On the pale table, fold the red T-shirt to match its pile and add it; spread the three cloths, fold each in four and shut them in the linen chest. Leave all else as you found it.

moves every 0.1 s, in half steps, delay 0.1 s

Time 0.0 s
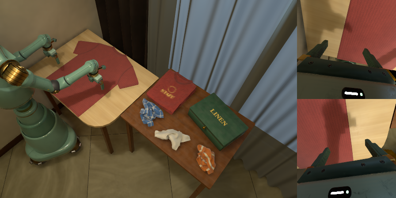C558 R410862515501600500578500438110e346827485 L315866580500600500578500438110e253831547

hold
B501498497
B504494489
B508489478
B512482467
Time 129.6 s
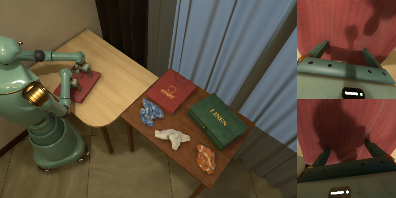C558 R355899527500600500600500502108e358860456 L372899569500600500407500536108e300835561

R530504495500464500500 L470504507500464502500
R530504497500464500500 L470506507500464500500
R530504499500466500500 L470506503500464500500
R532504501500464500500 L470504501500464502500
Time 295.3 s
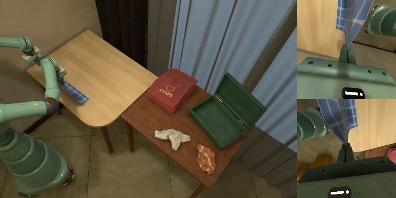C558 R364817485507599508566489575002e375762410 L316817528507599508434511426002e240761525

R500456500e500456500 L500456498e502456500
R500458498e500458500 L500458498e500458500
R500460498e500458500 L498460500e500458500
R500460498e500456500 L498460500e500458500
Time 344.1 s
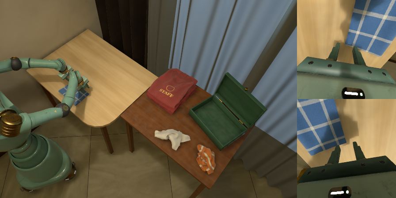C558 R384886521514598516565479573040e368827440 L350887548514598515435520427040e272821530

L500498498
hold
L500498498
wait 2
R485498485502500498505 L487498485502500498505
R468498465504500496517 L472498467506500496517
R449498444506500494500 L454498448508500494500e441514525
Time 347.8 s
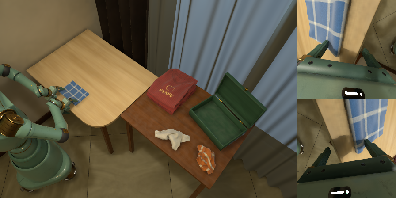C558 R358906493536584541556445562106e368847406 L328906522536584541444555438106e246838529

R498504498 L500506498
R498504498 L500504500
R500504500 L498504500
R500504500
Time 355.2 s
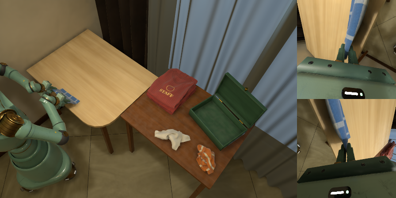C558 R358881492538582543554443562005e369847406 L326880520539581544446558439010e244835533

R519446521483500515500 L519446523481500515495
R515444519483500515500 L517444519483500515495
R513442517483502513500 L515442515487500515495
R513440513485502513500 L513438513489500513500
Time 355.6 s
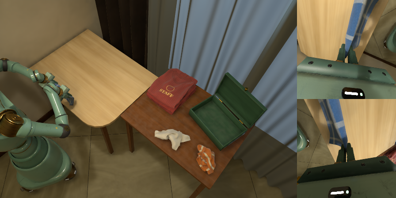C558 R361870496529590533559456567005e369844414 L330870524530590533441544433009e249829536

R511436512488500511500e522460547 L511436512488500511500
R509434512488500511500e540438542 L511434512488500511500
R509430512488500511500e554414540 L508430510488500511500
R506432510488500511500e556404533 L506432508488498509500
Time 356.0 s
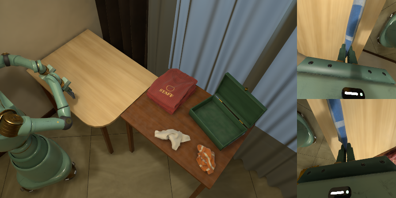C558 R364857499522595524563467571005e374834424 L333856527522594525437533430007e255819540

R504442504490500508500e541422524 L504444504490498508500
R502460502492500506500 L502462502494500506500
R500480500 L502480502
L500492500
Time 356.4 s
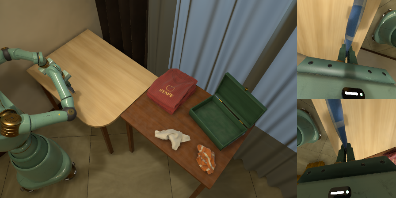C558 R365844501516597517565476573005e383817430 L334843528516597518436524427007e260809543

hold
hold
hold
hold
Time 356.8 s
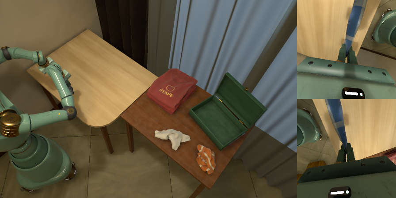C558 R365844501516597517565477573005e383818430 L334843528516597518436524428007e260808543

hold
hold
hold
hold
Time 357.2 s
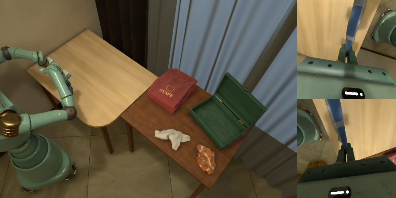C558 R365844501516597517565477573005e383818430 L334843528516597518436524428007e260808543

hold
hold
hold
hold
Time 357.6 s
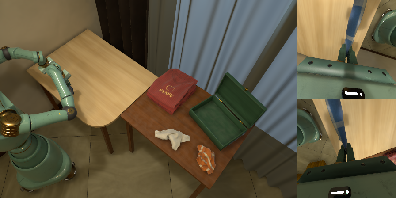C558 R365844501516597517565477573005e383818430 L334843528516597518436524428007e260808543

hold
hold
hold
hold
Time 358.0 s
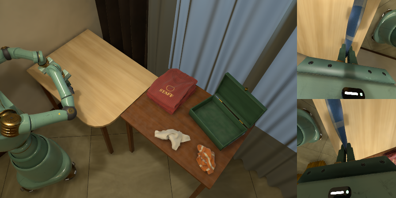C558 R365844501516597517565477573005e383818430 L334843528516597518436524428007e260808543

hold
hold
hold
hold
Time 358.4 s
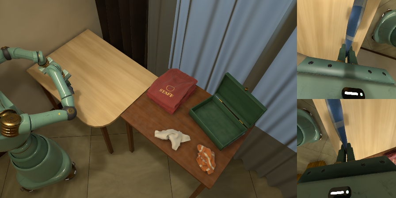C558 R365844501516597517565477573005e383818430 L334843528516597518436524428007e260808543

hold
hold
hold
hold
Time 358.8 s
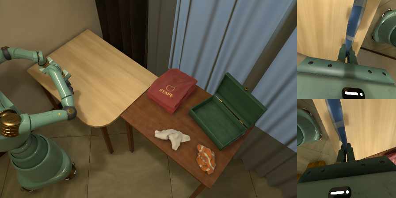C558 R365844501516597517565477573005e383818430 L334843528516597518436524428007e260808543

hold
hold
B501497500
B503491499
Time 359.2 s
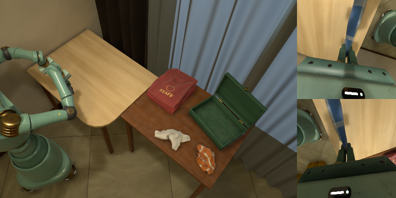C558 R365844501516597517565477573005e383818430 L334843528516597518436524428007e260808543

B505484498
L504500498 B508476496
B511468495
B513462495
